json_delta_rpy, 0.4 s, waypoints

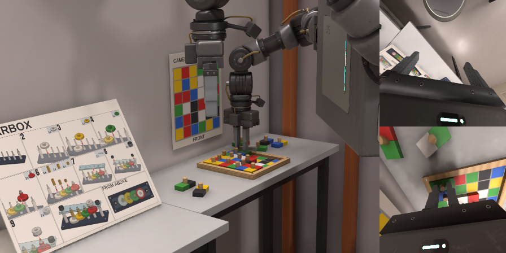R 261 -687 36, 0 0 -100, -77 64 0, 20. L 382 64 330, 0 0 -100, 0 100 0, 110. Base. Camera 414 1119 539, 1 -97 -23, -100 0 -3

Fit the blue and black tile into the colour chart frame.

{"right": {"position": {"x": -17.3, "y": -25.5, "z": 25.8}, "rotation": {"roll": 0.0, "pitch": -0.1, "yaw": 8.3}, "grip": 0.26}, "left": {"position": {"x": -0.1, "y": 0.1, "z": 0.0}}, "base": {"forward": 0.0, "left": -0.1, "turn_left": 0.0}}
